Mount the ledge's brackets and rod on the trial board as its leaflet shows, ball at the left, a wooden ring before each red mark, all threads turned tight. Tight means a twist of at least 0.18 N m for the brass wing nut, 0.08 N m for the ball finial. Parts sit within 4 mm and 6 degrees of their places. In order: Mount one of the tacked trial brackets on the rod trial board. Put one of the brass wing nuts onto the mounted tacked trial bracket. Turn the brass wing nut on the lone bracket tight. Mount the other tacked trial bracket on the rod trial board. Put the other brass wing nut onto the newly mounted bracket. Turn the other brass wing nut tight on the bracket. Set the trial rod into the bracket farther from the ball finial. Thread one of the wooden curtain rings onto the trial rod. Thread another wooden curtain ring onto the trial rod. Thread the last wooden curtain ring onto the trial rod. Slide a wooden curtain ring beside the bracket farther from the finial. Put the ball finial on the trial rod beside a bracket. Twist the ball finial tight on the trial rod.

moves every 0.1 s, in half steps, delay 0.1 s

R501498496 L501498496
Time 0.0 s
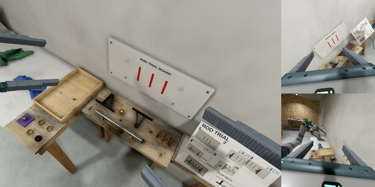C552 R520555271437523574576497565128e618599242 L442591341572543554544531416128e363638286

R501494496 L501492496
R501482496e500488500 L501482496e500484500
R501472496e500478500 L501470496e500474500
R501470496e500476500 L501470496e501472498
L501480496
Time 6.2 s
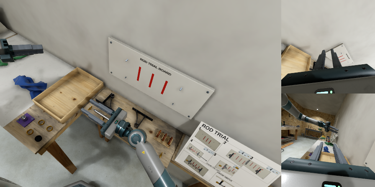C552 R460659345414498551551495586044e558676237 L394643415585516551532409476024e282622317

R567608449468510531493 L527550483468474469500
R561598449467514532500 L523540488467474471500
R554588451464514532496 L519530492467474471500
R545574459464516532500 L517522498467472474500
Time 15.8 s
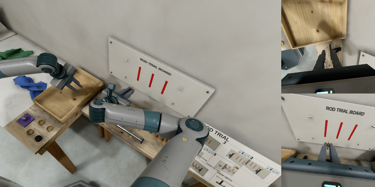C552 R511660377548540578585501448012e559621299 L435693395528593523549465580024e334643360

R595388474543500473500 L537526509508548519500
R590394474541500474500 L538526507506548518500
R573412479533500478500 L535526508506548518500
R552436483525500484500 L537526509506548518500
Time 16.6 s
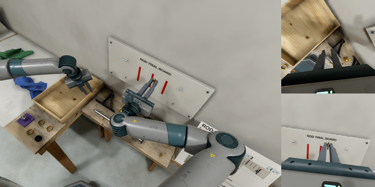C552 R533634371552501586586500448012e574611284 L447702398520596517589475539024e351641367

L537526509504548514500
L537526509504548514500
L535526508502550514500
L535524508502550514500
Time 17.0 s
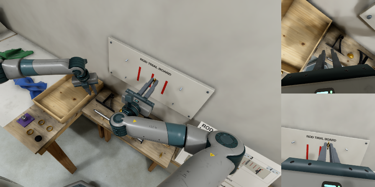C552 R534634371553500585585500447012e574612284 L453707400515598515598483512024e360640369

L534526509502550514500
L535524510502550514500
L537526509500550513500
L535526508500550513500
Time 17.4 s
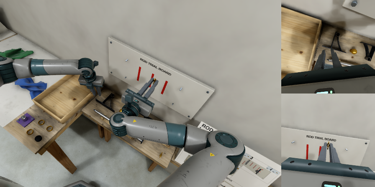C552 R534634371553500585585500447012e574612284 L459712401511599511598491484024e369639370

L534528509500548510500
L532530508500546510500
L525540507500538510500
L521548506499528507500
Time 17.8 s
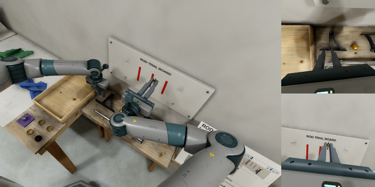C552 R534634371553500585585500447012e574612284 L465716403507599508591497458024e379639371

L512548504500516503500
L506542502502508501500
L502528501
L500512500
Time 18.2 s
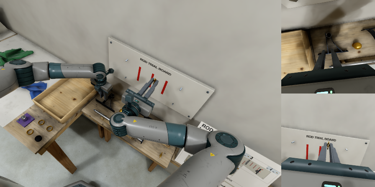C552 R534634371553500585585500447012e574612284 L467724404505600507585500447024e386641369

hold
hold
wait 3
R496498499 L496498499
hold
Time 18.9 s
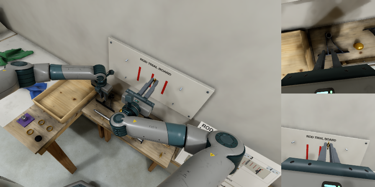C552 R534634371553500585585500447012e574612284 L468726404505600508585500447024e386642369

L496498499
hold
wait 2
L498504499
L498514499
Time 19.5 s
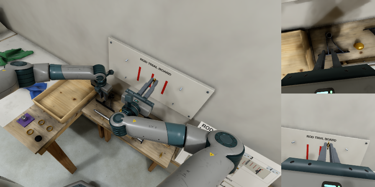C552 R533634372553500585585500447012e574612284 L467726405505600508585500447024e386642369

L500528500
L500538500
L500542500498500499500
L499538502
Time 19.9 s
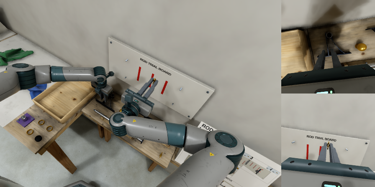C552 R533634372553500585585500447012e574612284 L467731405505600507585500447024e387644368

L499528502
L500518500
L498510499
hold
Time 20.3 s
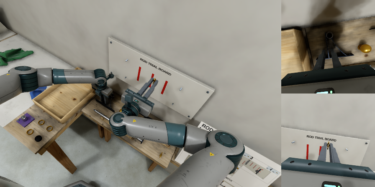C552 R533634372553500585585500447012e574612284 L468736405505600507585499447024e389646367

hold
hold
L500498497500500500476
hold
hold
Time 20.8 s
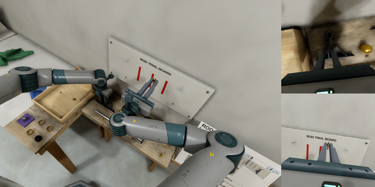C552 R533634372553500585585500447012e574612284 L468736405505600507585499447022e389647366

hold
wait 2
L498488499
L498476496
L500456487499500502500
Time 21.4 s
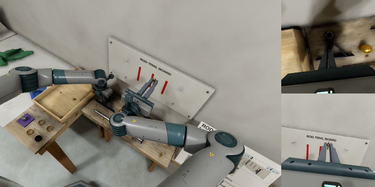C552 R533634372553500585585500447012e574612284 L468736405505600507585500447004e389647366

R497498497 L502440476496500502500
L501430460492500504500e502468517
L502430450489498507500
L502440453489500507500
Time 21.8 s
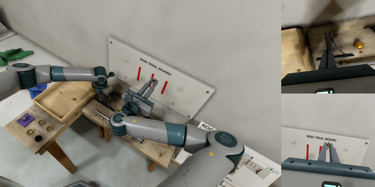C552 R533634372553500585585500447012e574612285 L468727401503600504585500447004e387643368

L503456458491496505500
L503472474493478502500
L500486484497454500500
L499492494500418500500
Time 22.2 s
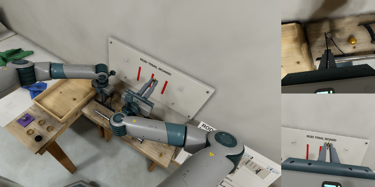C552 R533634372553500585585500447012e574612285 L469721396500600500588500452004e388640370

L497496497500390500500
L498496499500372500500
L498496499500366500500
L498496496500362500500
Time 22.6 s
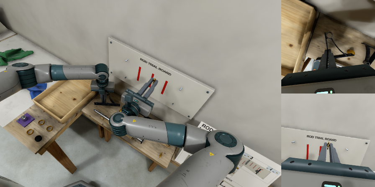C552 R533634372553500585585500447012e574612285 L469721395500600500600500510004e388643368

L498496499501360498500e506526487
L498496496501360498500
L498496499501360498500
L500496497500360500500
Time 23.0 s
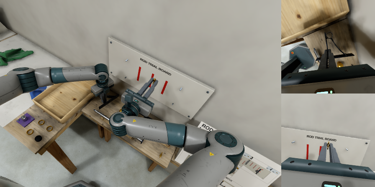C552 R533634372553500585585500447012e574612285 L469721395500600500564500577004e388647366

L500496497500360500500
L498496499500360500500e517526483
L498496499500360500500
L498496499500360500500
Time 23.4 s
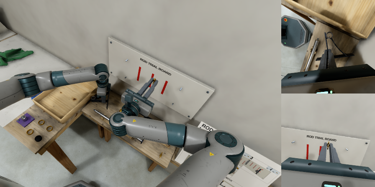C552 R533634372553500585585500447012e574612285 L469721395500600500490500600004e389653363

L497498497500364500500
L497496497502382501500
L498498499502408501500
L507502503499442502500
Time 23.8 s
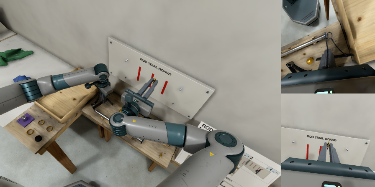C552 R533634372553500585585500447012e574612285 L468721395500600500426500568004e391658359

L517512508497470503500
L533524519493488505500
L547538528492496507500
L552548528492500507500
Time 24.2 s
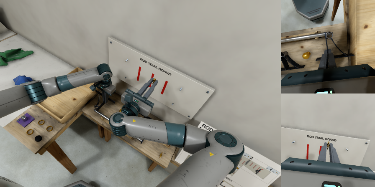C552 R533634372553500585585500447012e574612285 L472724397498600497415500553004e396658358

L547552525493502505500
L530550517
L515542510499500502500
L503530503
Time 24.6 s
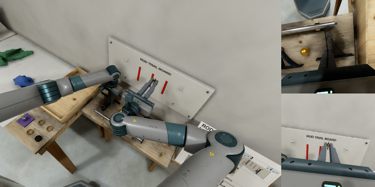C552 R534635372553500585585500447012e574612285 L479733402496600492415500553004e413653356

L497516500502500501500
L498506499
L497502497500500500513
L497498497500500500500
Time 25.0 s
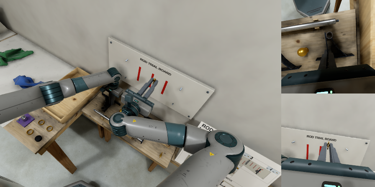C552 R533634372553500585585500447012e574612285 L480736402495600493415500553004e417653354

L497498497
hold
hold
hold
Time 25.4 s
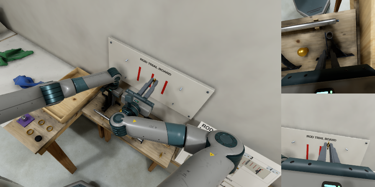C552 R533634372553500585585500447012e574612285 L480736402495600493415500553017e417652354

hold
hold
L495496496
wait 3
L497498497504500498500
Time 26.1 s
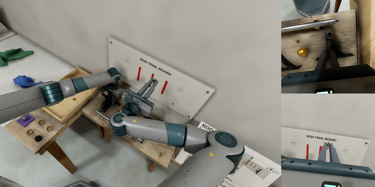C552 R533634372553500585585500447012e574612285 L480736402495600493415500553017e417653354

L497498497509500495500
L495498496519500489500
L495498496525500484500e419544502
L495496496532500479500
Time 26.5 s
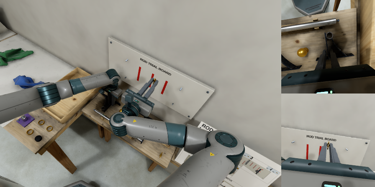C552 R534635372553500585585500447012e574612285 L480736402498600499415499553017e412656354

L495496496536500478500
L497496495537500476500
L497496495538500474500
L498496496538500474500
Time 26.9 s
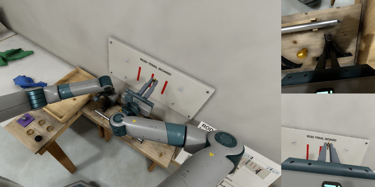C552 R533634372553500585585500447012e574612285 L479736402510598519415499552017e396664354

L498496496538500474500
L498496496537500476500
L499498494534502476500
L499496494528502481500
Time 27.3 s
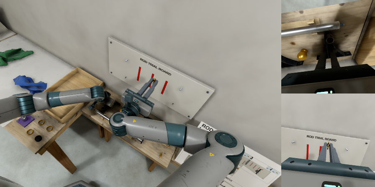C552 R533634372553500585585500447012e574612285 L479736401523589539415499552017e384672349

L498496496521500486500
hold
hold
hold
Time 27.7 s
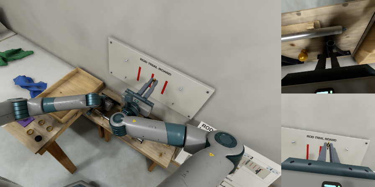C552 R533634372553500585585500447012e574612285 L479735401530582549415500552017e377676345

hold
hold
L497498497500500500483
hold
hold
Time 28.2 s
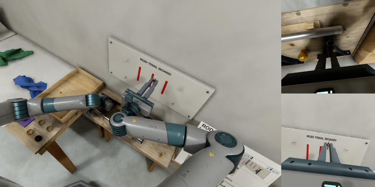C552 R533634372553500585585500447012e574612285 L479735401530582549415500552005e377676345

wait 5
L500500500
hold
hold
hold
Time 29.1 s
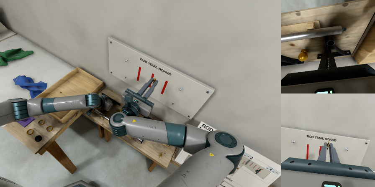C552 R533634372553500585585500447012e574612285 L479735401530582549415500552004e377676345

hold
R488498506e492496514 L497488497
R470498515e478500531 L497474495
R445498530e459504554 L495450491499500494500
R422498543e438510574 L494428488498498486500
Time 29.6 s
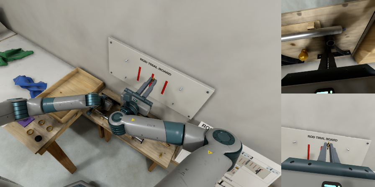C552 R531635373553500585585500447012e572612286 L479734401530582549415500552004e377676345

R401498554 L497416485497498475500
R390498561 L503414484495496465500e452494502
R389498562 L506414487491496457500
R397498558 L510416488489494453500
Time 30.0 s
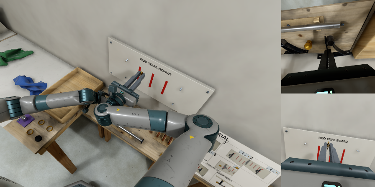C552 R516635382553500585585500447012e561614299 L479722399540578547415513550004e371675346

R417498546 L512416489485496452500
R441498532 L513416490485496452500
R466498517 L514414488483498451500
L515414491482498452500
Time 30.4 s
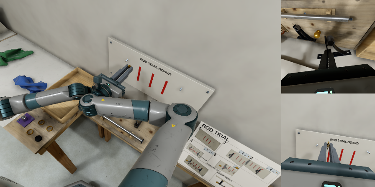C552 R503635390553500585585500447012e548616310 L481709397559569542421540546004e362676344

L515416491480498451500
L515414494479498453500
L514416496478500454500e470494499
L514414496478502454500e473490504
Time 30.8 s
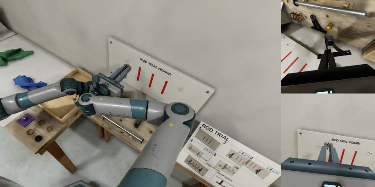C552 R502635391553500585585500447012e546616311 L483696396575556535434565539004e355676342

L515414497475504454500e477486510
L514414498475506454500e481484511
L517414498474506456500e486482514
L516412500473508457500e489480517
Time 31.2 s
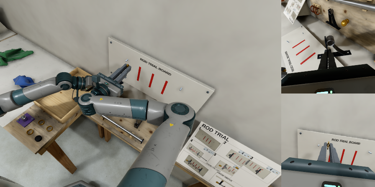C552 R502635391553500585585500447012e546616311 L486683396588539526454584529004e351674343

L516412500473510457500e494478521
L516412503471510459500
L516414505471512459500
L518414507470512461500
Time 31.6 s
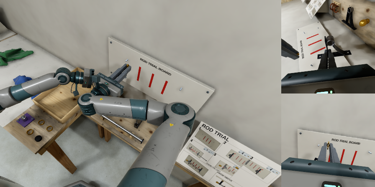C552 R502635391553500585585500447012e546616311 L488669397596521516476596517004e349671345

L518422509472512465500
L518432512475512470500
L517452514483508479500
L516468513491506485500
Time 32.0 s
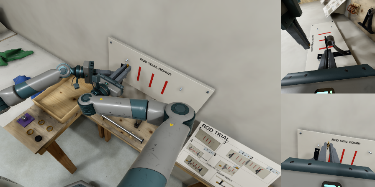C552 R502635391553500585585500447012e546616311 L491658399600505507495600502004e354672346

L509482508
hold
hold
hold
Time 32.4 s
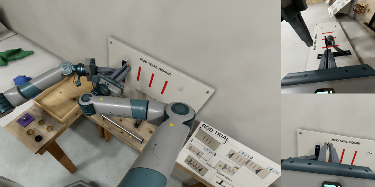C552 R502635391553500585585500447012e546616311 L493655401600500506500600500004e359673346

hold
hold
L503496497
R502498494 L504496495
L504494495
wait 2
